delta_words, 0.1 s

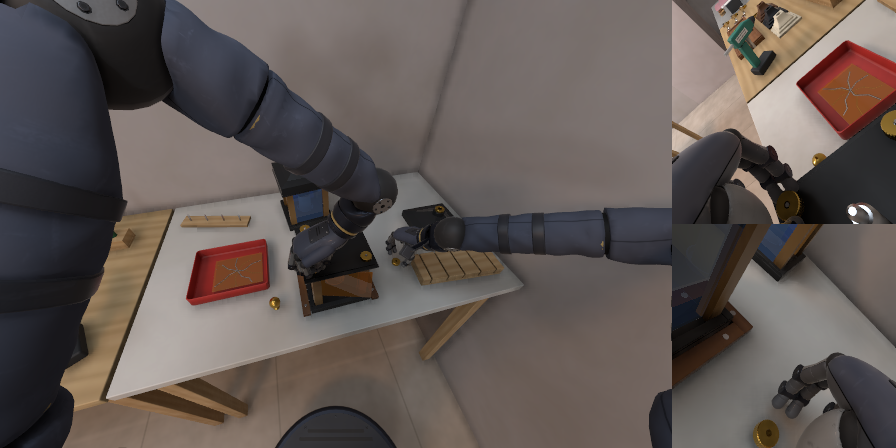R 186 552 416, -1 100 0, -45 -1 89, 37, tips 15 21 124, 24 73 125, 6 73 125, -9 40 66, -21 39 60. L -47 410 285, 0 100 0, 98 0 19, 18, tips 14 -30 123, 23 -64 125, 6 -63 124, -10 -40 64, -22 -39 58. Base. Head 0 45. Camera 590, 0 70 71, 100 0 0

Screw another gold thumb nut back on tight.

R left 1 close 1t500500500m501500500r500500500l501500500 L left 2 cw 1 close 16t506464483i497519493m499517492r500500497l501500497 B500500500
